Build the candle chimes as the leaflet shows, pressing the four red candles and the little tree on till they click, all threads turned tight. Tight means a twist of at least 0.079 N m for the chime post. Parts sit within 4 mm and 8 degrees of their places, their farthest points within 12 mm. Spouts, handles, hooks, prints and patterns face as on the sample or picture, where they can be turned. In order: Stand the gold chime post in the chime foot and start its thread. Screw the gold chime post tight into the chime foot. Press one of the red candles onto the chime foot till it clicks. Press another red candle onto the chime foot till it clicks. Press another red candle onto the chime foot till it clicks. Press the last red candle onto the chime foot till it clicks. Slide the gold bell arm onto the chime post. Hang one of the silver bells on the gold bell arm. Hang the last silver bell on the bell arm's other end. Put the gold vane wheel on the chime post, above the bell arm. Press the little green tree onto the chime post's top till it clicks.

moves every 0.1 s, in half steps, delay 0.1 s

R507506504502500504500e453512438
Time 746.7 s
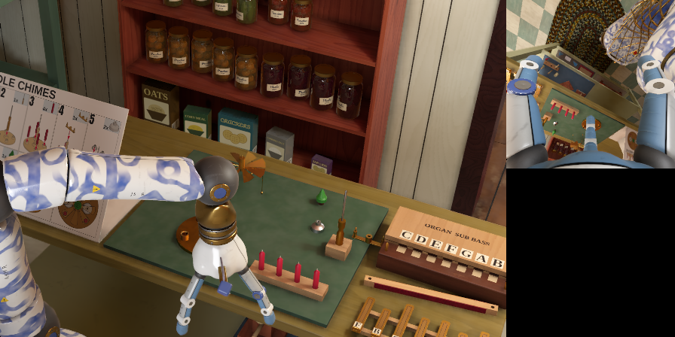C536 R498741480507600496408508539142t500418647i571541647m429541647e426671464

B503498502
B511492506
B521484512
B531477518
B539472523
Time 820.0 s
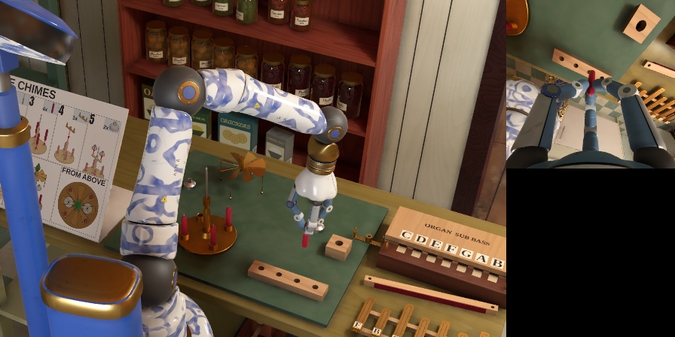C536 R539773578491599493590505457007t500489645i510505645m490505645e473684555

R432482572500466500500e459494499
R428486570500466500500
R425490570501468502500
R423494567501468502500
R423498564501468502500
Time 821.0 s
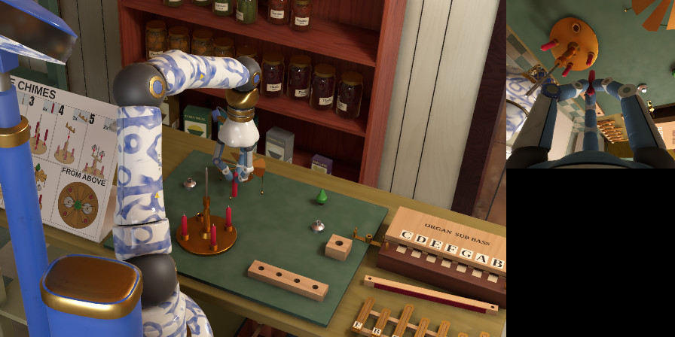C536 R498771614497599488598505517007t500489645i510505645m490505645e454686558

R433560521501468502500e470514510
R444568510501472502500
R460558500501480502500
R478540494501490502500
R494520495
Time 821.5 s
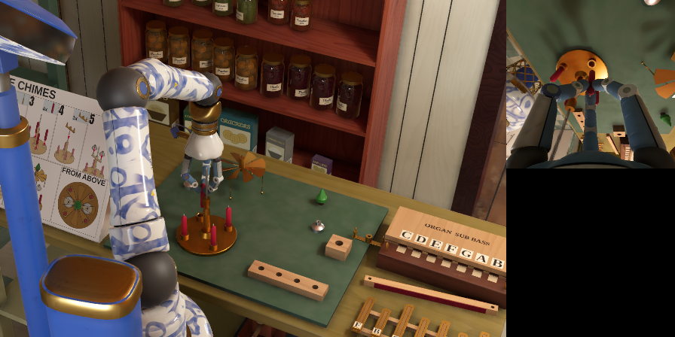C536 R483786618499599487592506540007t500489645i510505645m490505645e449690561

R498508497500498500500
R502502499
hold
hold
hold
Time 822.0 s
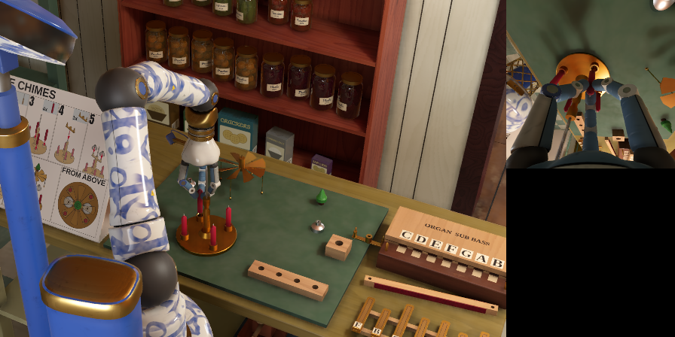C536 R483787617499599487591506541007t500489645i510505645m490505645e448690561

R502504499503500500500
R500508500504500499500i480487486m521489486
R500510500506500498500
R500512500507500500500
R502512499
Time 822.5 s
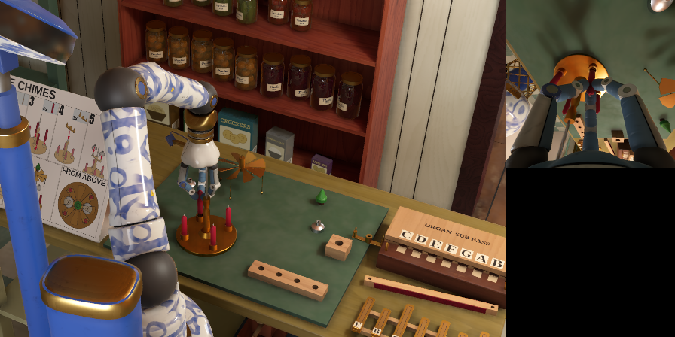C536 R482789618500600491591504541007t500489645i510505645m491506645e448689560

R502512499
R502514499
R502512499
R502512499
R502512499
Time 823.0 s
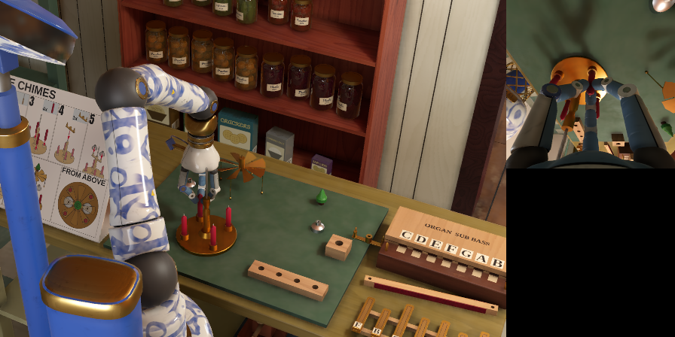C536 R482792618500600492591504541007t500489645i510505645m491506645e448690561

R502512499
R500512497
R500512497
R500512500
R500514500
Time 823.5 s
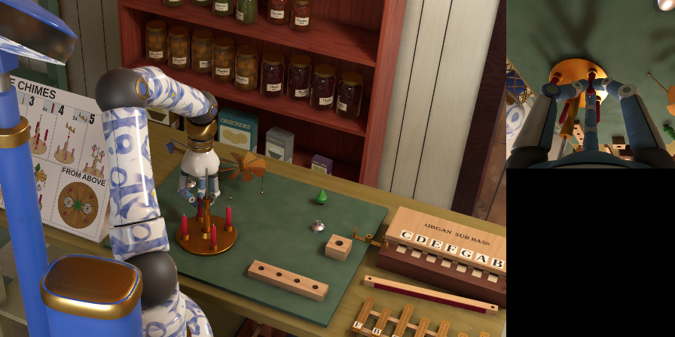C536 R482794618500600492591504541007t500489645i510505645m491506645e448691562

R502516499
R502518499
Ri480488486m519488486
Ri479489485m521488485
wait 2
R502508499t500508496i489494494m511494494
R502502499t500499500i500499500m501500500
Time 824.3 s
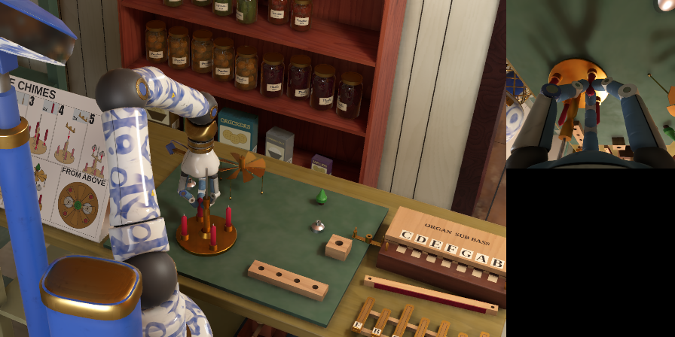C536 R482794618500600492591503541007t500489645i510505645m491505645e448691562

R502502499i501500500m499500500
R500500500t500499500i501500500m499500500
R500486500t500499500i501501500m499501500
R503470500t500498500m499501500
R513446500m499500499
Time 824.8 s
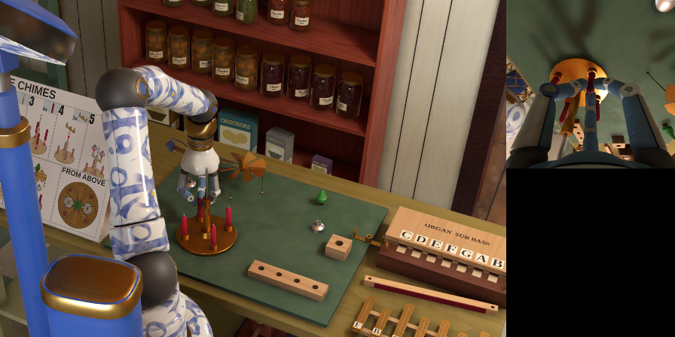C536 R482791618500600492591504541012t500486645i512506645m488507646e449689561

R527432502i501501500m498501500
R557444499502502499500t500498501i502502501m497501501
R586466494500506497500t500497501i503502501m497502501
R602484492502512493500e527502509
R604496488506516491500i502501501
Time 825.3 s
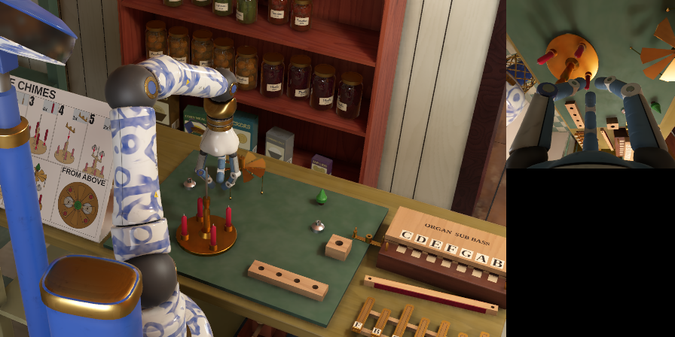C536 R499778617502600493593501537019t500482646i515508646m485508646e455687559

R601504483504518489500i501501500
R604508481503520488500i501501500
R605510483505522486500m499501500
R602512482505520486500
R601514481503520488500
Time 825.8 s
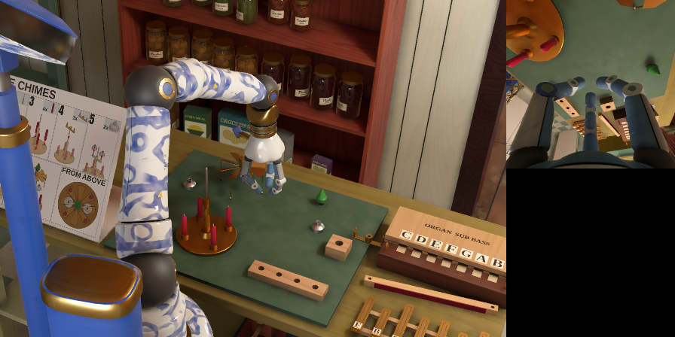C536 R527780612511599496598490519021t500482646i516509646m484509646e463690564

R601516481503520488500
R602518482503520488500
R603520479503518488500e537530525
R601522481501512492500e547532522
R599524482
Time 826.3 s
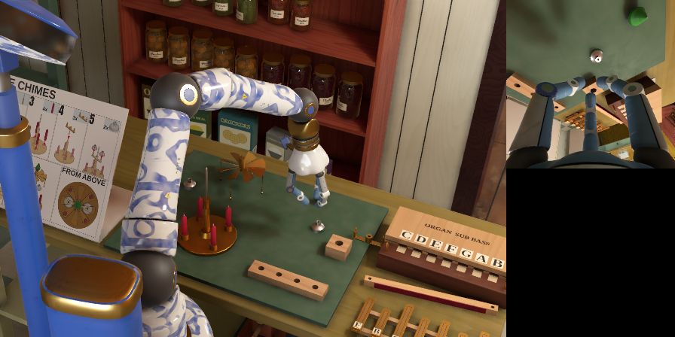C536 R554784607520598494598480503022t500482646i516509646m484510646e475698571

R602530482
R601534483
R590540486
R580544489
R558542493
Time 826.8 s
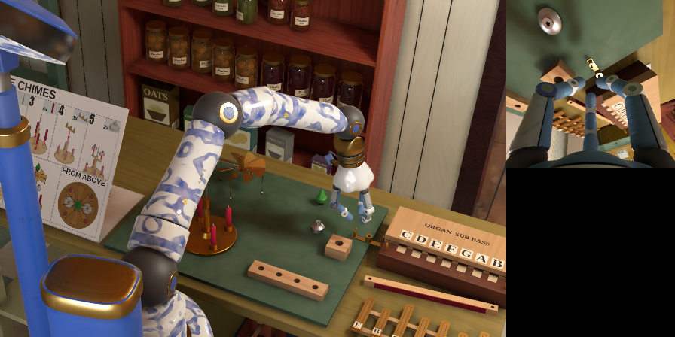C536 R578793603520598494598481503022t500482646i516509646m484510646e495711573

R535534496
R514518499
hold
hold
hold
hold
